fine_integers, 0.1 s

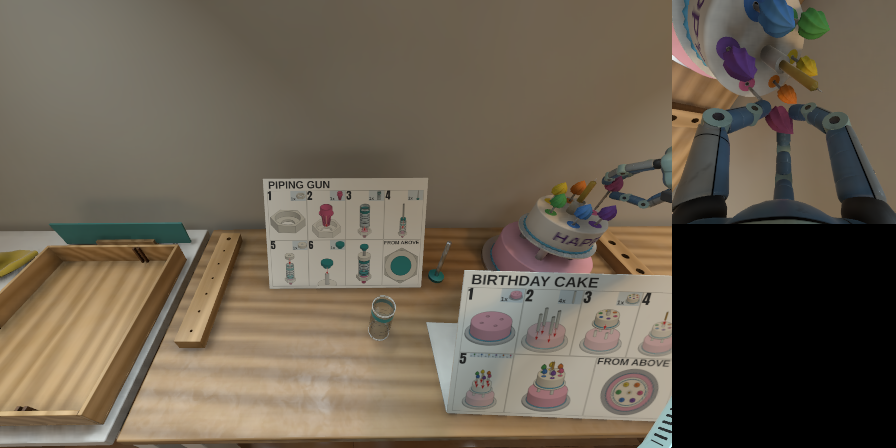R 512 -472 1101, 66 19 -72, 72 10 69, 25, tips 0 -26 146, 13 7 146, -18 10 146. Base. Head -6 42. Camera 60 202 1446, 74 -7 -67, -10 -100 0
51216,-47248,110073,16523,19850,8622,2483,0,-2564,14649,1262,743,14620,-1849,986,14576,0,0,0,-969,7400

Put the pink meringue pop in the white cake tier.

51216,-47248,109873,16523,19852,8618,964,100,-1586,14282,662,149,14239,-1169,321,14183,-9,12,2,-964,7402
